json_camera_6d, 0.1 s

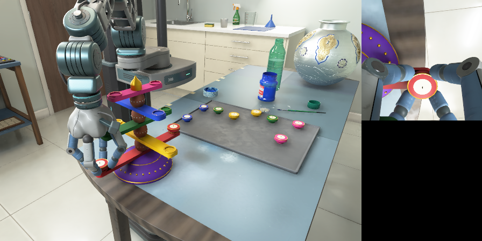R -205 107 629, 1 90 44, -100 3 -3, 36, tips 0 -27 157, 29 0 157, 0 28 157, -27 0 157. Base. Camera 458, -1 -89 -45
{"arm": {"position": [-0.205, 0.107, 0.629], "rotation": [0.037, 0.441, -0.897, -0.999, 0.027, -0.028], "gripper": 0.036, "thumb": [0.000, -0.027, 0.157], "index": [0.029, 0.000, 0.157], "middle": [0.000, 0.028, 0.157], "ring": [-0.027, 0.000, 0.157]}, "base": [0.000, 0.000, 0.000]}

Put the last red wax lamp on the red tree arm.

{"arm": {"position": [-0.205, 0.106, 0.629], "rotation": [0.037, 0.440, -0.897, -0.999, 0.027, -0.028], "gripper": 0.022, "thumb": [0.000, -0.026, 0.156], "index": [0.026, 0.000, 0.156], "middle": [0.000, 0.025, 0.156], "ring": [-0.025, 0.000, 0.156]}, "base": [0.000, 0.000, 0.000]}
